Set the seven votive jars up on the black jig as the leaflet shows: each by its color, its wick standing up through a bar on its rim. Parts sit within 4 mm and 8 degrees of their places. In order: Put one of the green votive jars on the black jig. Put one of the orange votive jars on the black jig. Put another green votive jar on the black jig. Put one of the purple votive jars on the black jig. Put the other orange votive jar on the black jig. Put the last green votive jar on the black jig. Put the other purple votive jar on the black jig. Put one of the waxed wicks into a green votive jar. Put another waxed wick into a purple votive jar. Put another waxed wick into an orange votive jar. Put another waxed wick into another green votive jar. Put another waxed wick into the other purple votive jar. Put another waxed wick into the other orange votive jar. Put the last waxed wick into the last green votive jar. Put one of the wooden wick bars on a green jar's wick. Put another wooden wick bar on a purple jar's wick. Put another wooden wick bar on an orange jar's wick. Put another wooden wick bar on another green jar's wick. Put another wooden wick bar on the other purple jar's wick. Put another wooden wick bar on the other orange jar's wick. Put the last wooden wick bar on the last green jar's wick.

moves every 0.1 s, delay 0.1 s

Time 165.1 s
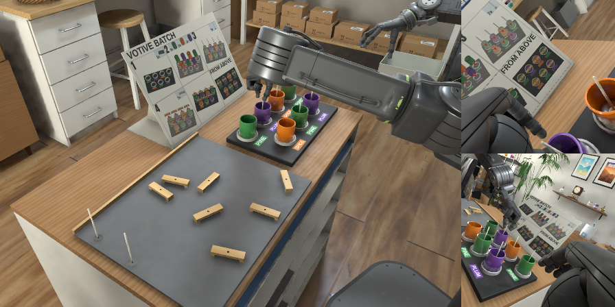C538 R619622542466590472406466505080t513490603i518589604m503590605r489590602l476588586e715589510 L523642501500600500567500426011t513478604i512445608m506464562r492466554l482467549e522572413

Li500497499l501500500
hold
hold
hold
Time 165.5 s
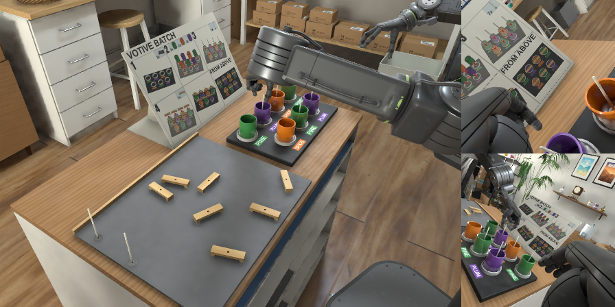C538 R619622542466590472406466505080t513490603i518589604m503590605r489590602l476588586e715589510 L523642501500600500567500426021t513484604i512437606m506464562r492466555l482467550e522572413

L500497498
L500492498499500500500
L500484498
L500476498
L497473492e499486491
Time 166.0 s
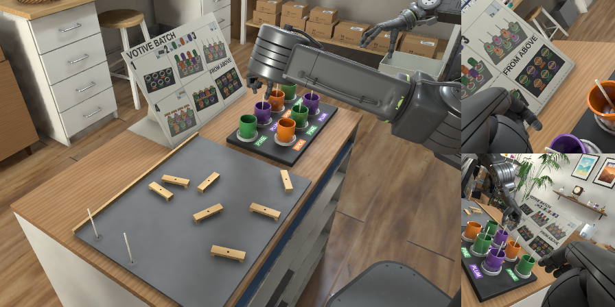C538 R619622542466590472406466505080t513490603i518589604m503590605r489590602l476588586e715589510 L523639501500600499567500426021t513484604i512437606m506464562r492466555l482467550e522571413

L491476482e495488480
L483482468e491490468
L475488454e487496453
L470491445e487499443
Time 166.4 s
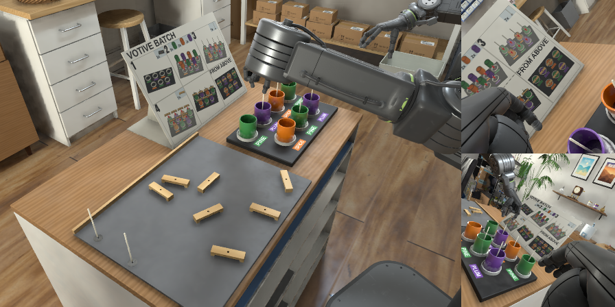C538 R619622542466590471406466505080t513490603i518589604m503590605r489590602l476588586e715589510 L519631495500600500567500426021t513484604i512437606m506464562r492466555l482467550e520567407

L467494440
L467495438
L467496438
L467498438
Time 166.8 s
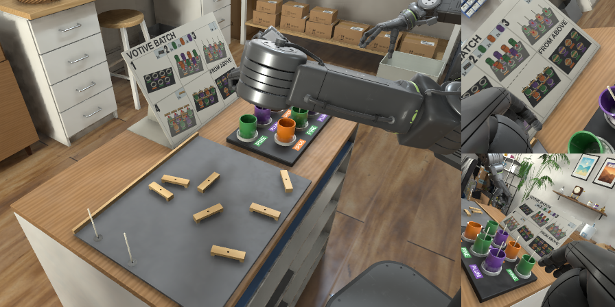C538 R619622542466590471406466505080t513490603i518589604m503590605r489590602l476588586e715589510 L508629475500600500567500426021t513484604i512437606m506464562r492466555l482467550e516568386

L467499438
L467499438
L467499437
L467499438
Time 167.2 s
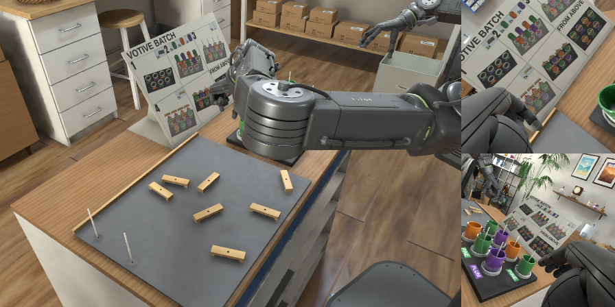C538 R619622542466590471406466505080t513490603i518589604m503590605r489590602l476588586e715589510 L497628455500600500567500426021t513484604i512437606m506464562r492466555l482467550e517575364

L467500438
L467500438
L467501438
L467500438
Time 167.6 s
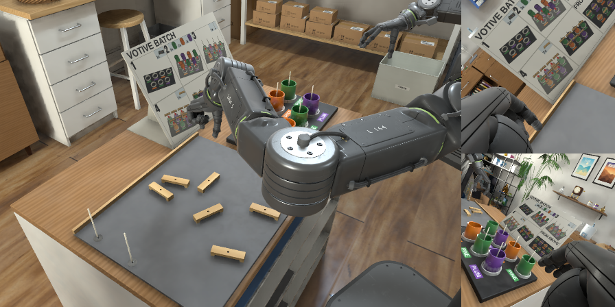C538 R619622542466590472406466505080t513490603i518589604m503590605r489590602l476588586e715589510 L485628434500600500567500426021t513484604i512437606m506464562r492466555l482467550e523583346

L467501438
L467501439
L468502439e518518480
L468502439
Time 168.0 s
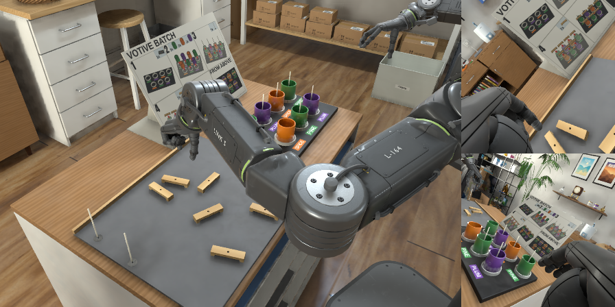C538 R619622542466590472406466505080t513490603i518589604m503590605r489590602l476588586e715589511 L474629414500600500567500426021t513484604i512437606m506464562r492466555l482467550e530590335

L468502439
L467504439
L468505439
L469506441
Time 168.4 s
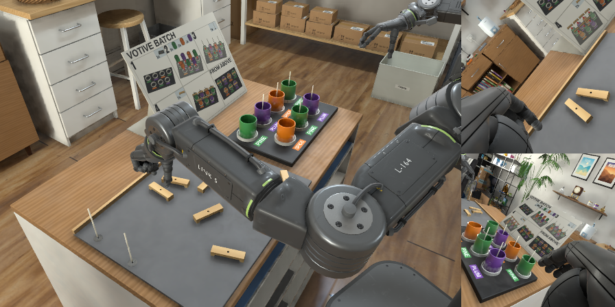C538 R619622542466590472406466505080t513490603i518589604m503590605r489590602l476588586e714589511 L462630393500600500567500426021t513484604i512437606m506464562r492466555l482467550e535595330

L470507443
L474509450e496501504
L479511460
L486511472
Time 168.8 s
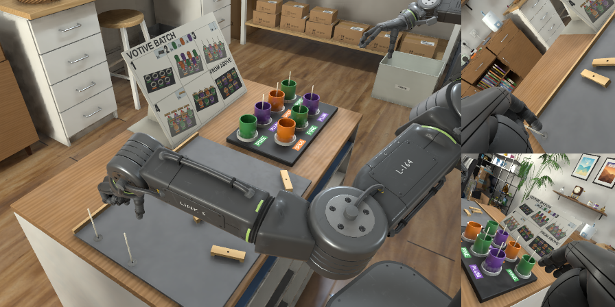C538 R619622541466590472406466505080t513490603i518589604m503590605r489590602l476588586e714589511 L452633375500600500567500426021t513484604i512437606m506464562r492466555l482467550e535595330

L492510484
L496507492
hold
hold
